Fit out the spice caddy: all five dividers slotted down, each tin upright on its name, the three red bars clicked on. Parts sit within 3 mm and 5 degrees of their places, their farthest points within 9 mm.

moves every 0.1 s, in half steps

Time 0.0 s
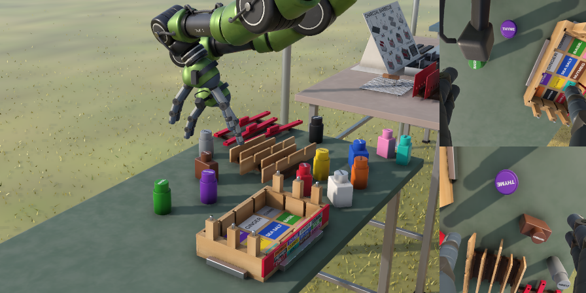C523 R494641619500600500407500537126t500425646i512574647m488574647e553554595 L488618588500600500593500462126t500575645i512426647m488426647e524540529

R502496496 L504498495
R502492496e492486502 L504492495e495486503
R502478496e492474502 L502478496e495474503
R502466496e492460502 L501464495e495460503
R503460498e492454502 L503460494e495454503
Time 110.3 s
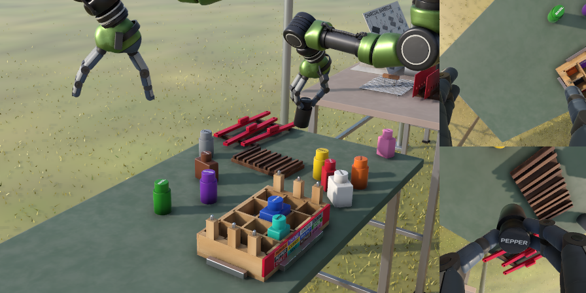C523 R560633663484597519405490469026t500478644i512521646m488522646e618575594 L444586545484599505597515519126t500575645i512426647m488426647e518519511

R451492353498538532500
R451494353492538535500
R451498353488538535500
R451500353481538534500
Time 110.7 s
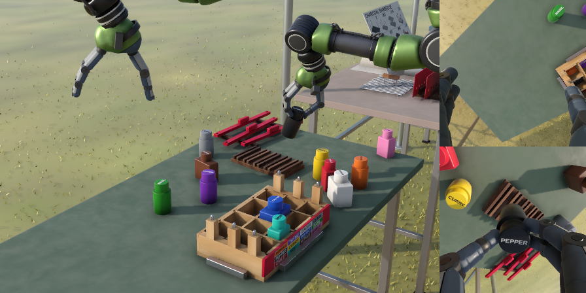C523 R550632638469593521405471492026t500478644i512521646m488522646e628575588 L444586545484599505597515519126t500575645i512426647m488426647e518519511

R449502354472536528500
R449502354467536522500
R447500355463536517500
R446500353461536513500
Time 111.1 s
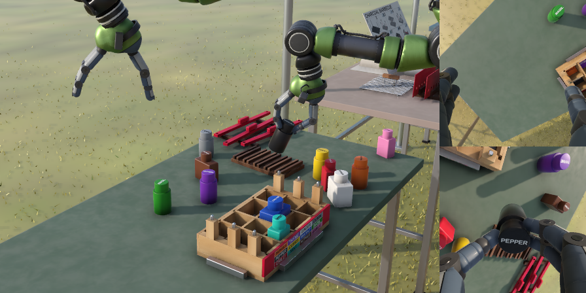C523 R541632613461591512411459519026t500478644i512521646m488522646e632574589 L444586545484599505597515519126t500575645i512426647m488426647e518519511

R446500353461536509500
R446500353460536503500
R446498353462534494500
R445498354467534487500
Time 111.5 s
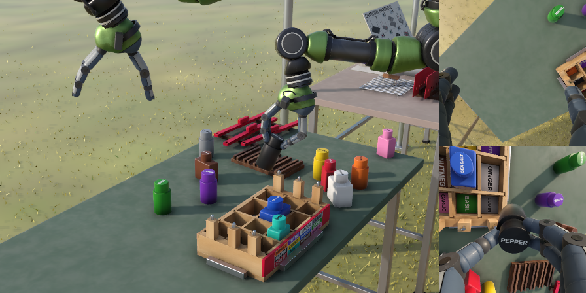C523 R532632588462592500418466545026t500478644i512521646m488522646e627575592 L444586545484599505597515519126t500575645i512426647m488426647e518519511

R444498352472534477500
R444500352481534472500
R443500351486534469500
R443504351491532468500
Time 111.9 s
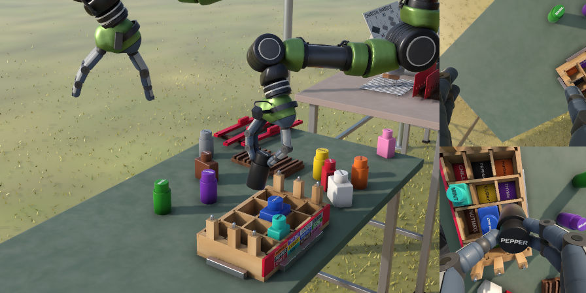C523 R522632563477597497425484564026t500478644i512521646m488522646e610575591 L444586545484599505597515519126t500575645i512426647m488426647e518519511

R444510350496530470500
R449524361502528471500
R456542377505524474500
R468554410505520481500
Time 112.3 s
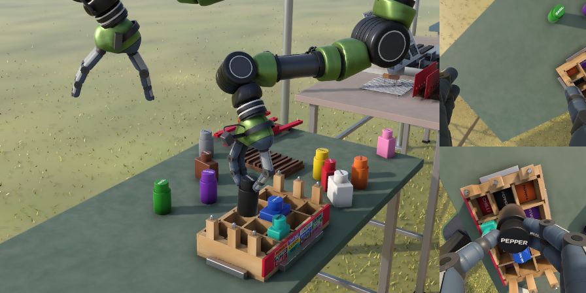C523 R514638540494600501434495575026t500478644i512521646m488522646e589570582 L444586545484599505597515519126t500575645i512426647m488426647e518519511

R482558446505514488500
R493546476
R500526493501504497500
hold
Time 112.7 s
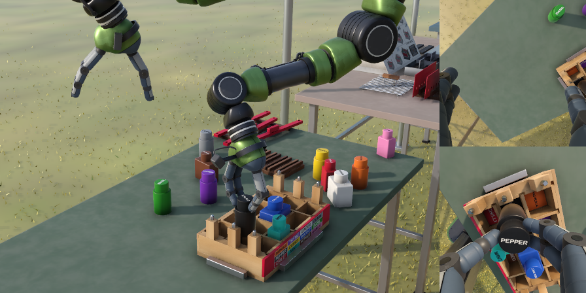C523 R512645535498600503437497578026t500478644i512521646m488522646e581566578 L444586544484599505597515519126t500575645i512426647m488426647e519519511

hold
hold
hold
R501502502
R501508502499500498500
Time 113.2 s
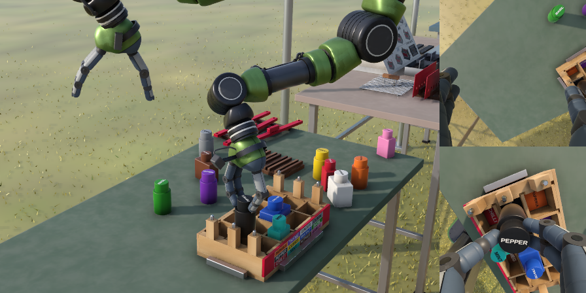C523 R512645535498600503438497578026t500478644i512521646m488522646e580565577 L444586545484599505597515519126t500575645i512426647m488426647e518519511

R501518502
R501526502
R503538501
R503548501
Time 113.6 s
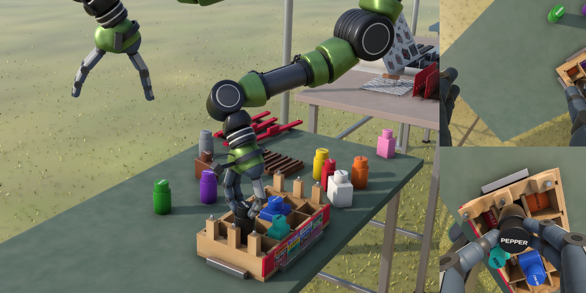C523 R512649535499600502438498578026t500478644i512521646m488522646e578564577 L444586545484599505597515519126t500575645i512426647m488426647e518519511

R503548501
R502542499t500519493m500482494
R503530501
R503518501
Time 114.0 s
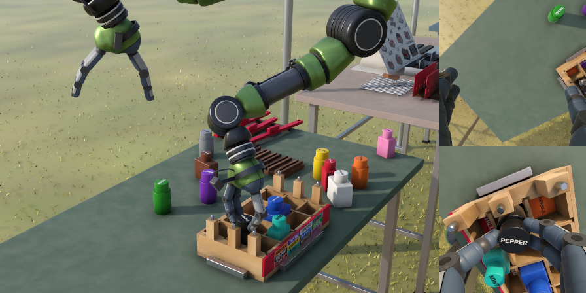C523 R512658535499600502438498578026t500478644i512521646m488522646e574561575 L444586545484599505597515519126t500575645i512426647m488426647e519519511

hold
R503502501
hold
hold
hold
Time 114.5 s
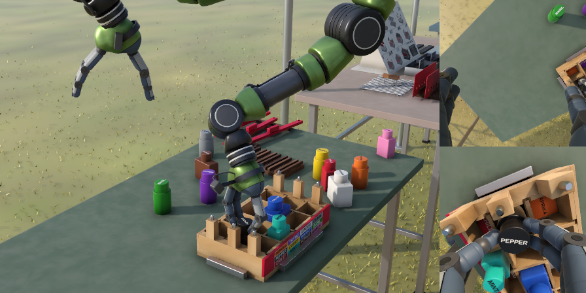C523 R512659535499600502438498578026t500478644i512521646m488522646e573561575 L444586545484599505597515519126t500575645i512426647m488426647e519519511

Rt500510497i500491497m500491497
Rt500501500i500499500m500499500
Rt500498500i500501500m500501500
R502496499t500497500i500503500m500503500
R503482501t500497500i500504500m500504500
R506466503498498501500t500494500i500508500m500507500
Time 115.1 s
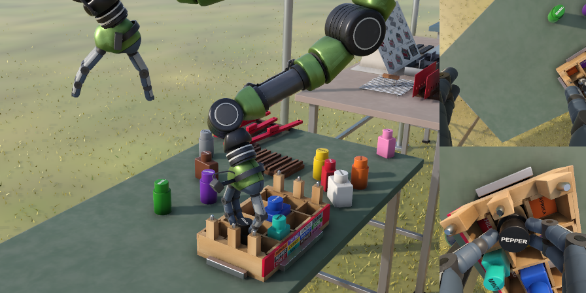C523 R512659535499600502438498578033t500474645i512524647m488525647e573561575 L444586545484599505597515519126t500575645i512426647m488426647e518519511

R516450519496488505500
R532444539494478510500t500496501
R554450573493462516500
R574462598493450520500
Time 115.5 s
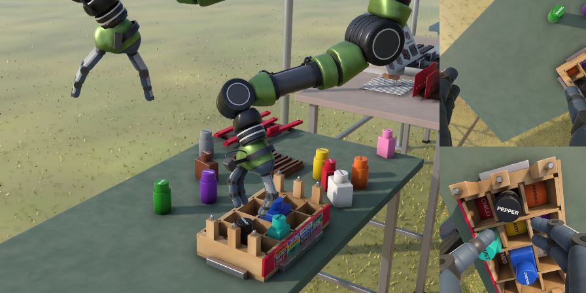C523 R517649543492600498427496568045t500469645i512530647m488531647e586568581 L444586544484599505597515519126t500575645i512426647m488426647e519519511

R585478617494438525500
R589488620496432525500
R588496618499426526500
R586500614504424526500
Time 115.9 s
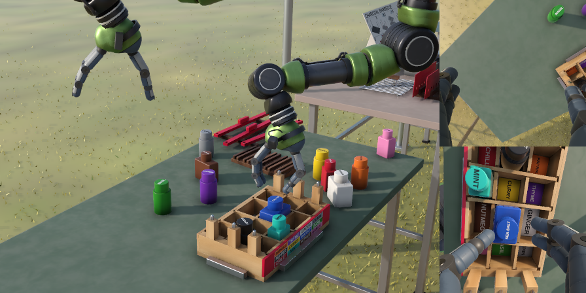C523 R531647563479597489407484534045t500469646i512530647m488531647e608575590 L444586545484599505597515519126t500575645i512426647m488426647e518519511

R583500614509424520500
R582500612514422515500
R581500610518422508500
R582500612521422504500
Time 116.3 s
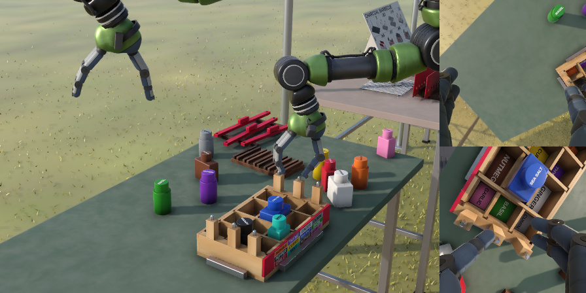C523 R545647582476596485404474488045t500469646i512530647m488531647e625575593 L444586545484599505597515519126t500575645i512426647m488426647e518519511

R582500612523424496500
R583500614523424489500
R582500616522426478500
R580500617516430468500
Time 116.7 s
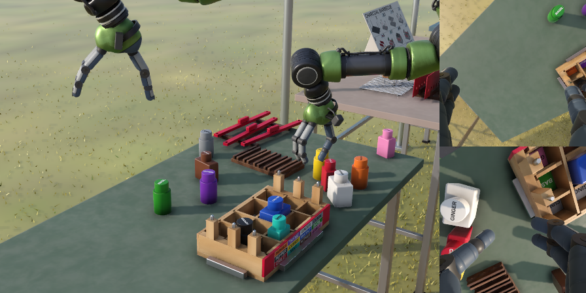C523 R558647602489599488418484445045t500469646i512530647m488531647e635574591 L444586545484599505597515519126t500575645i512426647m488426647e518519511

R577500612508440463500
R572500604502448464500
R558500584497462472500
R545500562497474479500
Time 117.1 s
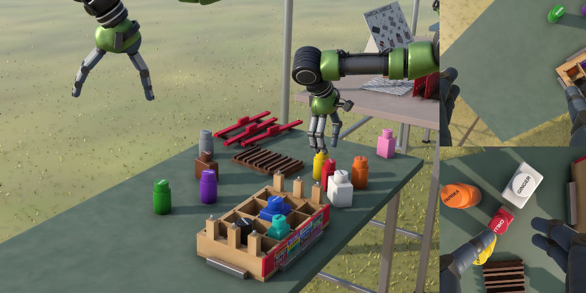C523 R570647619511599488435498424045t500469646i512530647m488531647e635574588 L444586545484599505597515519126t500575645i512426647m488426647e518518511

R527500535497486488500
hold
hold
hold
hold
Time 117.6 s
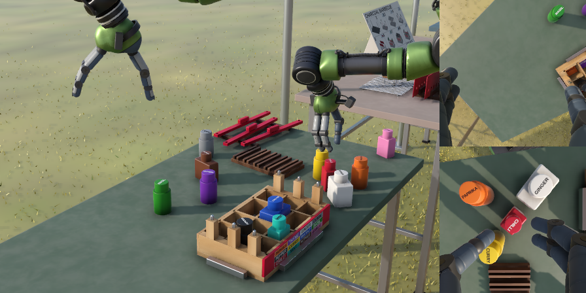C523 R573647622515598488439500421045t500469646i512530647m488531647e634574588 L444586545484599505597515519126t500575645i512426647m488426647e518519511

R502520499t500502500i500498500m500498500
R503540501t500507499i500495499m500495499
R503560501t500502500i500498500m500498500
R503566501t500507498i500494499m500494499
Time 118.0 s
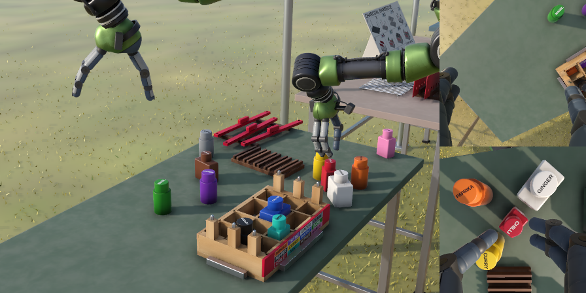C523 R573653623515598488439500421038t500473645i512528646m488528646e632574588 L444586545484599505597515519126t500575645i512426647m488426647e518519511

R502558499t500498500i500500501m500499500
R502542499i500501500
Ri500502500m500502500
R502508499
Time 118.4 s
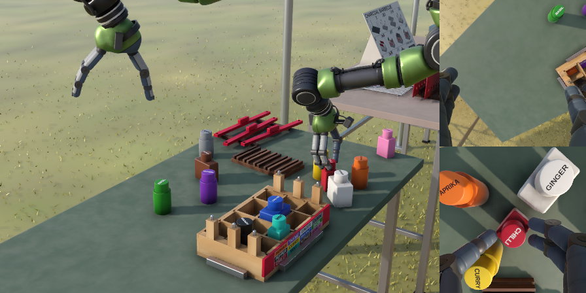C523 R573661623515598488439500421037t500472645i512527647m488526646e630575589 L444586545484599505597515519126t500575645i512426647m488426647e518519511

hold
hold
hold
Rt500504500i500495500m500496500
hold
